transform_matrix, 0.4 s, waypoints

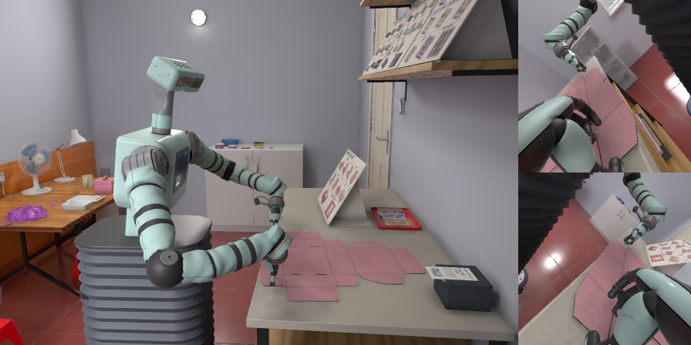R 408 -185 17, 0 13 -99, 3 99 13, 31, tips 13 9 91, 13 70 91, 5 36 62. L 407 162 18, 0 -13 -99, -5 99 -13, 31, tips 13 -10 91, 13 -70 91, 5 -37 63. Base. Camera 433 -1316 573, -5 98 -20, 100 5 -2
right matrix: -0.999 0.033 -0.003 0.408 0.033 0.992 0.126 -0.185 0.007 0.126 -0.992 0.017; gripper: 0.031; thumb: 0.013 0.009 0.091; index: 0.013 0.070 0.091; middle: 0.005 0.036 0.062
left matrix: -0.999 -0.050 0.002 0.407 -0.050 0.990 -0.132 0.162 0.005 -0.132 -0.991 0.018; gripper: 0.031; thumb: 0.013 -0.010 0.091; index: 0.013 -0.070 0.091; middle: 0.005 -0.037 0.063
base: 0.000 0.000 0.000

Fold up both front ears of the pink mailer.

right matrix: -1.000 0.031 -0.003 0.408 0.030 0.991 0.129 -0.185 0.007 0.128 -0.992 -0.002; thumb: 0.013 0.009 0.090; middle: 0.005 0.036 0.063
left matrix: -0.999 -0.040 0.005 0.405 -0.041 0.991 -0.127 0.162 0.000 -0.127 -0.992 -0.002; thumb: 0.013 -0.010 0.090
